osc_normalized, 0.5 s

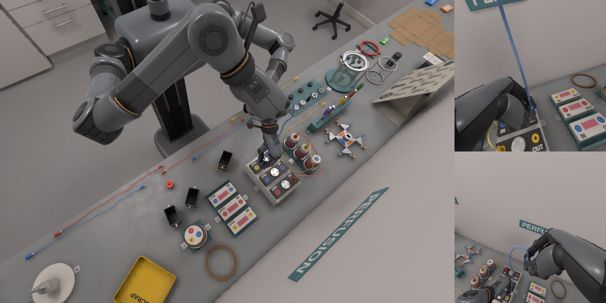R 584 -19 1372, -1 42 -91, 100 0 -2, 0, tips 17 42 123, 25 62 126, 6 34 114, -14 43 56. L 607 37 976, 3 -41 -91, -100 -3 -2, 0, tips 15 -41 121, 25 -60 125, 6 -46 120, -13 -40 60. Base. Camera 723 -299 1780, -27 29 -92, 63 77 6

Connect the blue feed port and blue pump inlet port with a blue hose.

[0.083, 0.091, -0.282, -0.020, -0.003, -0.014, 1.00, -0.008, 0.000, 0.000, 0.000, 0.000, 0.006, 0.000, 0.000, 0.000, 0.000, 0.000, 0.000, 0.167, 0.351, 0.119, 0.001, 0.000, -0.024, 1.00, 0.000, 0.000, 0.000, 0.000, 0.009, -0.005, 0.000, 0.007, -0.004, 0.000, -0.006, -0.005, 0.000, 0.000, 0.000]
